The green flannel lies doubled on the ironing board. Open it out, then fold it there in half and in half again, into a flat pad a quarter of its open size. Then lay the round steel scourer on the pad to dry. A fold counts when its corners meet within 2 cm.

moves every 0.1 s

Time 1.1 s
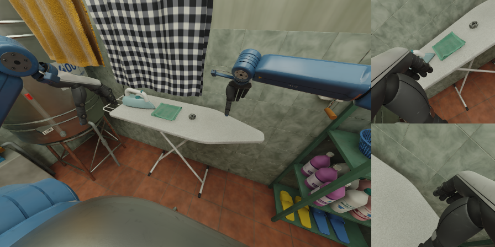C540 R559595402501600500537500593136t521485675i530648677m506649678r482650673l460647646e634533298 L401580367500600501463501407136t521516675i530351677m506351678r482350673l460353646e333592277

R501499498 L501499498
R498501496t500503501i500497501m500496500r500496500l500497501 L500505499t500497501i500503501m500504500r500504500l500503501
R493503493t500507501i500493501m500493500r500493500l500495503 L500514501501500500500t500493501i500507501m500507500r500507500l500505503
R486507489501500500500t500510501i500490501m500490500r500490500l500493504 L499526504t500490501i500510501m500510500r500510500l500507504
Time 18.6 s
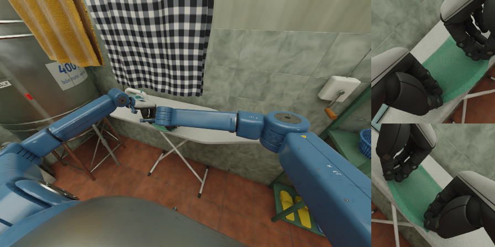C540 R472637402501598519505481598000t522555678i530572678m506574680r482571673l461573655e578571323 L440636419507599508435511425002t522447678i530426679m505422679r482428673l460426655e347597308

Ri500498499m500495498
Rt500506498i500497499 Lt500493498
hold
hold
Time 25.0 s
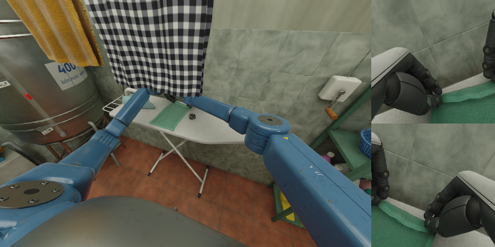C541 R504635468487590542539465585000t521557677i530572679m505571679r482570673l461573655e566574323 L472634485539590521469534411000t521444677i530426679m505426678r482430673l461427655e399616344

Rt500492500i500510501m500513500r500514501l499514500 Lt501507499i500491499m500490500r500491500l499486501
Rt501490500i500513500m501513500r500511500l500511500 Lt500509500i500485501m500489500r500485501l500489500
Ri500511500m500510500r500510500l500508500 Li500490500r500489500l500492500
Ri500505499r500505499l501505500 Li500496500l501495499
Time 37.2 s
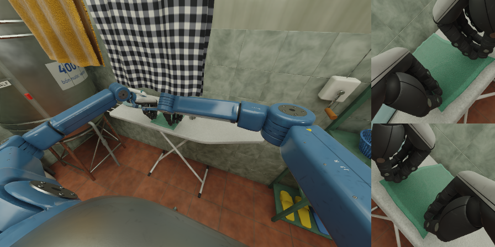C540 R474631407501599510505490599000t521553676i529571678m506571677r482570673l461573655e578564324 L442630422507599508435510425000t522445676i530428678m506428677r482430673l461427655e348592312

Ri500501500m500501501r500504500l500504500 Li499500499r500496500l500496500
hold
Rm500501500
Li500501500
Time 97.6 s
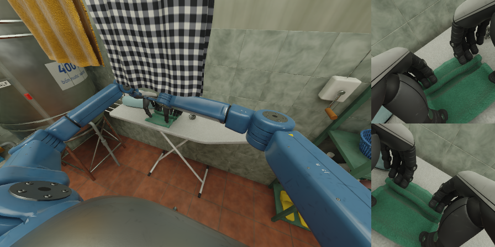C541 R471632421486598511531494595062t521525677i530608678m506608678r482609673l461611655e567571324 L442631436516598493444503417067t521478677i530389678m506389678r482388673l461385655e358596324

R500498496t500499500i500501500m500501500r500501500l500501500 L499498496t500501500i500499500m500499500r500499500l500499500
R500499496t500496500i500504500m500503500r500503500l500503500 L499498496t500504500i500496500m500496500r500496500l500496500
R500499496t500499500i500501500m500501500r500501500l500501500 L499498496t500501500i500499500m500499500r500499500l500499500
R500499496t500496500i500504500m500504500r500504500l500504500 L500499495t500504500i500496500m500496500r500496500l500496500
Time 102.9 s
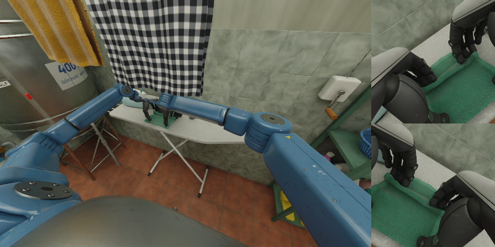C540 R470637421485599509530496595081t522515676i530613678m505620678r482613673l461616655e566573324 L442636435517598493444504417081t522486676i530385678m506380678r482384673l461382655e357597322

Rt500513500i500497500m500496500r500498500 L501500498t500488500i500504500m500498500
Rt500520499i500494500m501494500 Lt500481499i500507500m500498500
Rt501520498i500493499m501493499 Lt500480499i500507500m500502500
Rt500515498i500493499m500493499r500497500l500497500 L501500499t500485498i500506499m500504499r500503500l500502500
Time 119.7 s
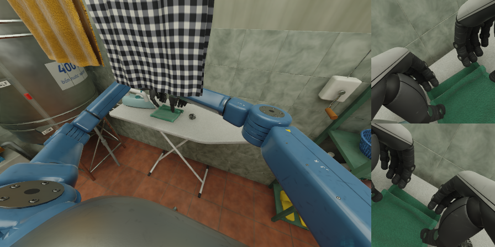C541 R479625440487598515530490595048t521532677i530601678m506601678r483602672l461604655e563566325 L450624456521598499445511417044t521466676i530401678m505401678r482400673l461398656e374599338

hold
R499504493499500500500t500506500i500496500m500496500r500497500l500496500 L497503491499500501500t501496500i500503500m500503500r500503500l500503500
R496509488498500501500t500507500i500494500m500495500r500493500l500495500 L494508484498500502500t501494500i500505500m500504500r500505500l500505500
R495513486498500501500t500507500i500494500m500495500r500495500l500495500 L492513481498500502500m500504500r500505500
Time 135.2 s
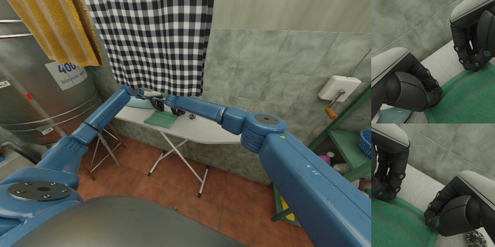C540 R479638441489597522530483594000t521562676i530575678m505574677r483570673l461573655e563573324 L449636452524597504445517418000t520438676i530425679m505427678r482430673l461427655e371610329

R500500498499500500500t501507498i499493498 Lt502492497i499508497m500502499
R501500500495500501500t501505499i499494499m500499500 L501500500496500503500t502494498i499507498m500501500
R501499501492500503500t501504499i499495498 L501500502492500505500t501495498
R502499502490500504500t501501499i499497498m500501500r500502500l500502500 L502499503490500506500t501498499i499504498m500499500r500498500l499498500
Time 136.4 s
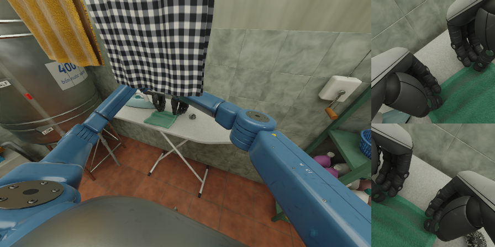C541 R479637441482598498530507595006t521554676i530580678m506581677r483581672l461584655e553570324 L449635452511598484445493417005t521446676i530420678m506419678r482417672l461417655e381604341

R500499495t500497500i500502500m500506501r500502500l500502500 L499499496i500498500m500494501r500500501l500498500
R500499496t500494500i500505500m500508501r500504500l500504500 L499499496t500508500i500495500m500491501r500497500l500495500
R500499496i500502500l500502500 L499499496t500506500i500499500m500495501r499500500l500499500
R500499495t500490500i500506500m500509501r500506500l500505500 L499499496t501508500i500496500m500493501r500496500l500496500
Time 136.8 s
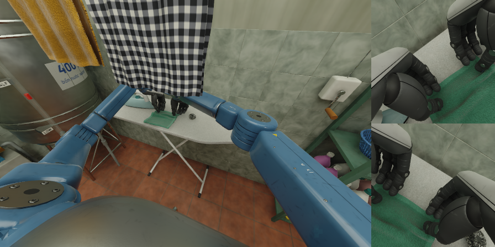C541 R478637440482598499530507595016t522549676i530584678m506587677r483585672l461588655e554570324 L448635451511598484445493417016t521452676i530416678m506413678r482415673l461412655e380604340

R500499495t500492501i500503500m500507501r500503500l500503500 L499499496r500497500
R500499495t500489501i500506500m500509501r500505500l500505500 L499499496t501509500i500494500m500492501r500494500l500494500
R499499495t499486501i500507500m500511501r500507500l500507500 L499499497t500507500i500492500m500489500r500492500l500492500
Rt499484501i500507500m500512501r500507500l500507500 Li500492500m500488500r500492500l500492500
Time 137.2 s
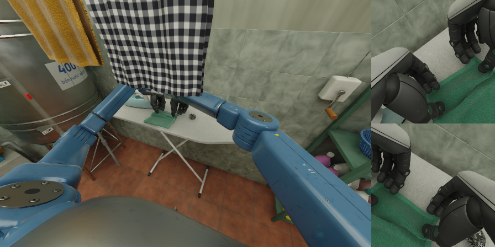C541 R478637439482598499530507595029t522542676i530591678m506594677r483591672l461594655e556571324 L448635450511598484445493417030t522460676i530411678m506407677r482409673l461406655e379604339

Rt499486501m500510501l500505500 Li500494500m500489500
Rm499500500 Lm500493501r500496500
Rm500497500
Rt499499500m500495500 Lt500499500i500501500r500502500l500502500
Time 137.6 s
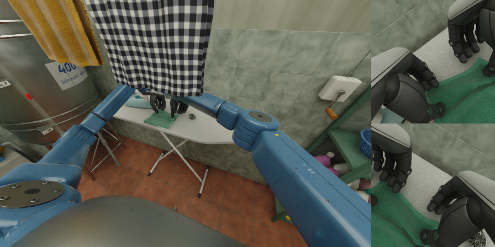C541 R478637439482598498530507595046t521530677i530595678m505600678r483595673l461599655e555571324 L448635450511598484445493417038t522462676i530405678m506400677r482403673l461402655e379604339

Rt499501500m500495500 Lm500498501r500503500l500503500
Rt499502500m500496500 Lm500499501r500503500
Rt499503500m500498500
Rt500504500
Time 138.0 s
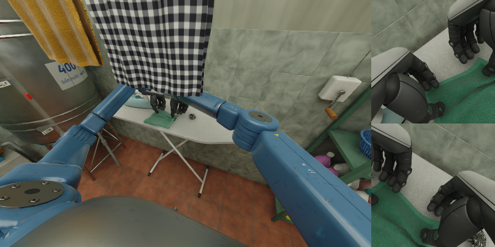C541 R478637439482598498530507595042t521532677i530595678m506595678r483595673l461599655e555571324 L448635450511598484445493417037t522461676i530406678m506400677r482406673l461404655e379604339

Rt500505500
L500499498
Rt500504500
hold
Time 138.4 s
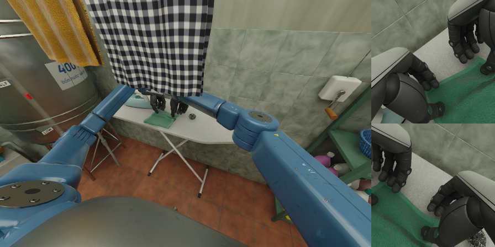C541 R478637439482598498530507595037t522537677i530595678m506595678r483595673l461599655e555571324 L448635450511598484445493417037t522461676i530406678m506400677r482406673l461404655e378604339

R501498498501500501500m500499500r500499500l500499500 L501499499t500499500
R502495498502497503500r500497500l500497500 L501496499t500495499i500502499m499500500
R504491497503493504500t500504499i500498500r500495500l500494500 L501494499501500499500t500491498i500504499m500501500
R504492497502494503500t500502500m500498500r500498500l500498500 L502494500i500504499
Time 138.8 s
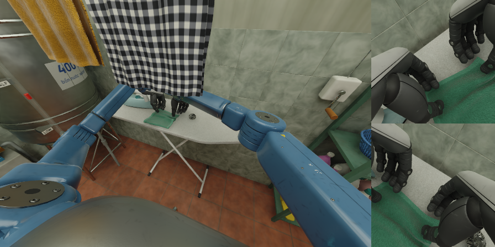C541 R478636438479598500525506597034t522539676i530595678m506594678r483593673l461596655e561571324 L448634450512598485445494417031t522457675i530408677m506400677r482407673l461404655e378603339

R501495496501497502500t500504500i500496500m500495500r500497500l500497500 Lt500497500i500502500
R498498495501499501500i500496500m500495500r500497500l500497500 L501497499501500500500t499507502i500497501m500499501r500501500
R499498495t500504500i500496500m500495500r500496500l500496500 L500498499t499504502i500500501m500503501r500504500l500503500
R499498495501500500500t500504500i500496500m500496500r500496500l500496500 L501498499501500499500t500501502i500502501m500507501
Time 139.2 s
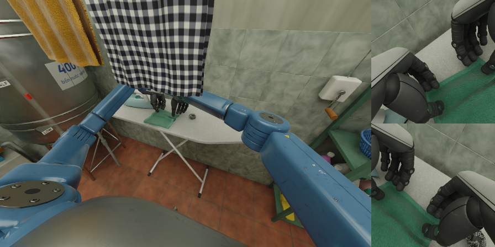C541 R478635437478597501522505597025t522544676i530590678m506589678r483589673l461592655e564572324 L448634451512598486445495417032t521458676i530408678m506401678r482408673l461405655e378604339

R500498495i500496500m500495500r500496500l500496500 L502498500501500499500t500497500i500504500m500510500r500504500l500504500
R499498495501500500500t499503500i500496500m500496500r500496500l500496500 Lt500499500i500501500m500501500
R499498495t499504500i500496500m500497500 L501498499501500500500t500495499i500503499m500500499
R499500495t500502500i500499500m500499500r500496500l501496500 L501500498t500499500i500502500m500503500r500501500
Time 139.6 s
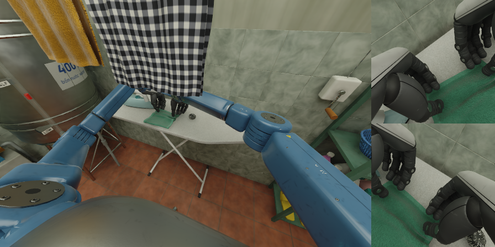C541 R477635436478597502523503597014t521549676i530584678m506584678r483584673l460587655e565572324 L448634451513598487444496417023t521454676i530412678m506407678r482412673l461409655e378604339

R499503496t500499500r499500500l501500500 L500503498i500501500m500502500
R500506497t500499500r499500500l501500500 L500504498t500497499i500501500m500502500
R501506498t500504499i500498499m500499499r500497500l500497500 L500504498t500501500m500501500
R501503498t500500501i500499500m500499500r500501500l500501500 Lt500501500i500499500r500501500l500502500
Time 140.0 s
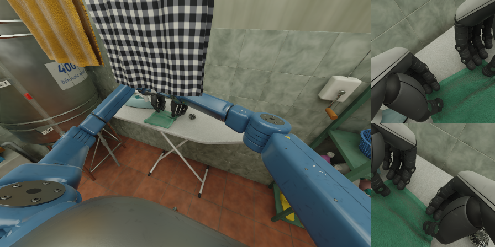C541 R477637435478597502523503597012t522550676i530584677m506583677r482582673l461584655e565573324 L448636451513598487444497417020t521453676i530413678m506410678r482412673l461409655e378605338

R501501499t500499500i500501500r501500500l499500500 Lt500498500i500501500m500501500r500504500l500504500
R502500503501500499500t500502499i500499500m500499500r500498500l500498500 L501501500500500500500t501493498i500503499m500502499
R505500508502500499500t500507498i500496499m500498499r500496500l500495500 L502501502t501492498i500505499
R507500512t500509498 L502500502m500502499l500501500
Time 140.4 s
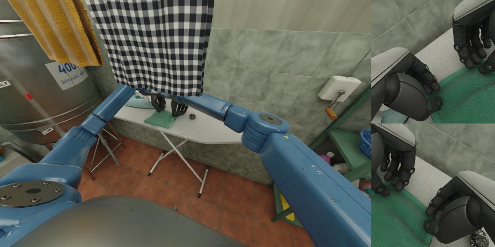C540 R478638438479598503522502597009t522552675i530583677m506581677r482580673l461583655e564573324 L449636452513598487444497417013t522448675i530416677m506412677r482416672l461413655e379605339

R508500514502501500500m500499500 L502500503t500496499
R508500515504501500500t500503499 L505499509l499501500
R509500516505500499500t499500500r500500501 L508499515501500499500t500499500
R510500517505500499500t499498500m500501501e486505499 L510499519t499500500m500499501r500500501
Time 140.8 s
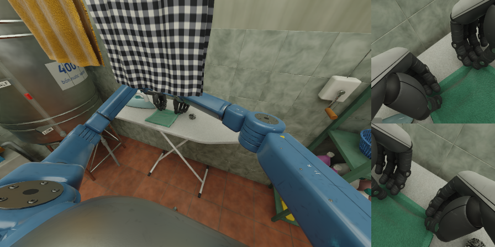C540 R481638446480598507523497597000t522558674i530580677m506578676r482577672l461581655e561573324 L451636457514598487444497417008t522445674i530418677m506414676r482417672l461413655e383605342

R511500518506500499500t499497501i500501500r500500501e485507500 L511500519t499501501i500499500l500501500
R511500519506500499500t499496502i500501501l500499500 L511499519502500500500t499502501
R511501518505501499500t500496501i500502501m500502501 L511499519t500503501
R510501516505501499500t500497501 L509500518502500499500t500503501i500499501r500499500l500501500
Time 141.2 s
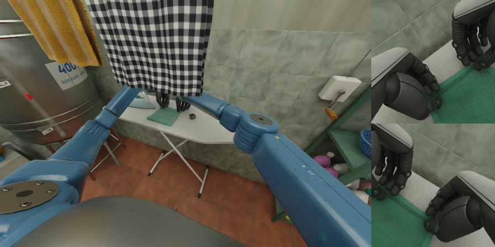C540 R485638454481597513523492597005t522553676i530582678m506578676r483577673l461580655e557573324 L455636465514598488444498417010t522447675i530417677m506414676r483419672l461414655e391603348

R509501514505500499500t499499500r500499500l500499500 L508500515t500503501i500499501m499498502
R507501508 L505499509t500503501i500499501
Rt499500500 Ll500501500
Rm500501501 Lr500500501
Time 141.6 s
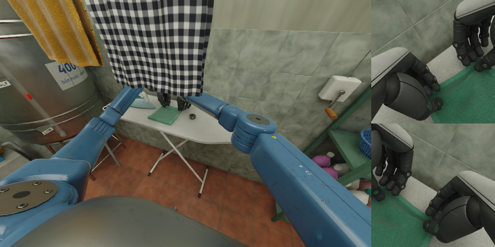C540 R487638458482597516522488597008t523551676i530582678m506579677r483576673l461579655e555573324 L457636470515598489444499417014t522451676i530416678m506415677r483419672l461415655e396602351

Rr500501500 Lm500498501l500501500
R501501498
R500498496t498499500i500501500m500502501r500503500l500502500 L499497497501500500500t500501500i500499500m500497501r499498500l500499500
R500494494m500503501r500505500l500505500 L498494496502500499500t500502500m500498501r499495500l500496500
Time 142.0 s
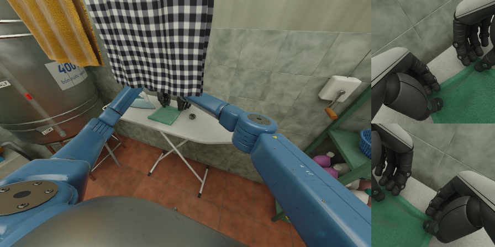C541 R487637458482597517523488597009t523551676i530582678m506580677r483577672l461579655e555573324 L457636469515598490444500417014t522451676i530415678m506415677r483419673l461416655e395603350

R499493492499500501500t498494500i500505500m500507500r500511500l500509500 L497493495503500498500t500506500i500495500m500495501r500490500l500491500
R498494491498500501500t499497500i500501500m500504500r500507500l500507500 L497495494503500498500t500503500i500498500m500499500r500495500l500494500
R498496490498500501500t500495500i500504500m500505500r500507500l500507500 L497496493503500498500t500505500i500495500m500497500r500494500l500494500
R497497491498500500500t500494500i500506500m500506500r500507500l500508500 L497498493502500498500t500506500i500494500m500495500r500494500l500493500
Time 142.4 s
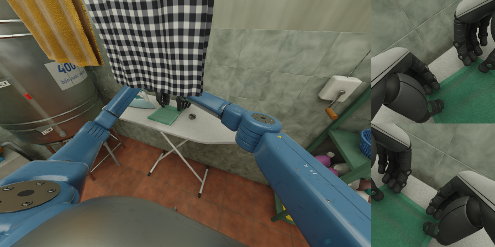C541 R486636455481597515523490597017t521547676i530585678m506585678r483586672l461588655e558572324 L456634468517598494444505417022t521455676i530412678m506411678r482411673l461408655e391604347

R499500493498500500500t500491500i500509500m500509500r500509500l500510500 L498501495t500508500i500492500m500493500r500492500l500493500
R499503495t500492500i500508500m500509500r500508500l500508500 L500504497i500495500l500495500
R501505497l500505500 L500506498500500500500
R501505498 L501505499
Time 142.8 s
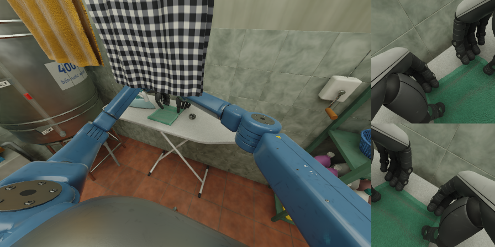C541 R486638454481597513523491597036t521538676i530595678m506595677r483596672l461599655e558573324 L455636467519598495444507417036t522463676i530405678m506405677r482403673l461401655e389606345

hold
R500502498t500498501 L500503498t500500501m500499501
hold
Rt500500501r500498500l500498500 Lm500499501
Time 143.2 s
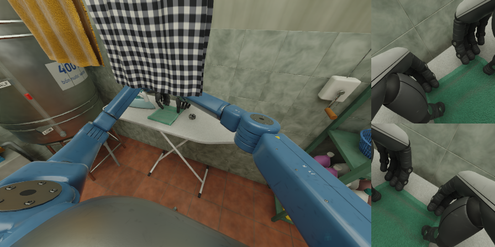C540 R486638454481597513523491597036t521539676i530595678m506596677r483596672l461599655e557573324 L455636467518598495444507417036t522462677i530405678m506404678r482403673l461401655e389606346

Rt500504499i500498500m500499500r500495500l500495500 L501503499t500502501
Rt501505499
Lt499499500i500501500m500501500r500501500l500501500
Rt501508498i500496499m500497499l500498500 Lt500495500i500504500m500505500r500505500l500505500
